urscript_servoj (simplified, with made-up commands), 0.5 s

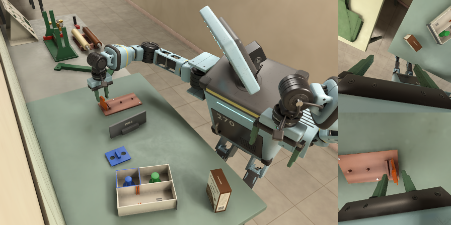R joints 111 92 -76 93 90 -100 -82, 382 -611 1007, 0 -1 -100, 99 -12 0, 38. L joints 1 136 63 105 138 -102 55, 362 235 1263, 0 0 -100, 0 -100 0, 110. Torso joints 424. Base. Camera 972 374 1843, -57 -51 -64, -69 72 4
right: servoj([1.9335, 1.5997, -1.3330, 1.6183, 1.5747, -1.7407, -1.4275])
right: rq_move(168)
left: servoj([0.0166, 2.3661, 1.1012, 1.8382, 2.4147, -1.7732, 0.9561])
left: rq_move(0)
set_torso([0.424])
set_base([0.000, 0.000, 0.0000])

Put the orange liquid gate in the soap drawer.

right: servoj([1.9325, 1.5986, -1.3337, 1.6167, 1.5746, -1.7381, -1.4275])
right: rq_move(248)
